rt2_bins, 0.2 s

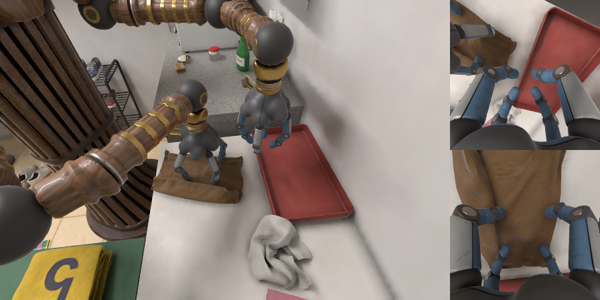R 581 -51 841, 0 -4 -100, 58 82 -4, 114, tips 0 -67 178, 67 0 179, 0 67 179, -67 0 178. L 766 11 963, 0 0 -100, 0 100 0, 44, tips 0 32 179, 32 0 179, 0 -32 179, -32 0 179. Base. Camera 834 -444 1419, -26 62 -74, 94 33 -5

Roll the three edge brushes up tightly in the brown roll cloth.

0 128 127 128 128 128 128 96 128 127 128 129 128 128 128 131 128 127 128 128 128 128 128 128 128 128 197 128 128 128 128 128 128 128 128 128 128 128 128 128 128 128
